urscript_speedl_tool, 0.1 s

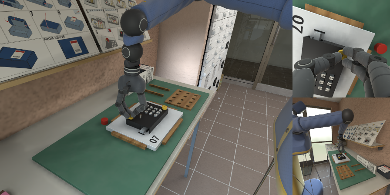R -38 437 688, 1 100 -1, -96 1 28, 0, tips 0 -10 172, 15 12 177, -15 13 177. Base. Camera 522, 3 46 89, 100 -6 0

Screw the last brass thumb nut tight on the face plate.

speedl(in_tool([0.000, 0.000, 0.000, 0.00, 0.00, 0.00]), a=5)
rq_move(213)
set_thumb([0.000, -0.022, 0.010])
set_index([0.000, 0.012, 0.008])
set_middle([0.000, 0.021, 0.005])
set_base([0.000, 0.000, 0.00])
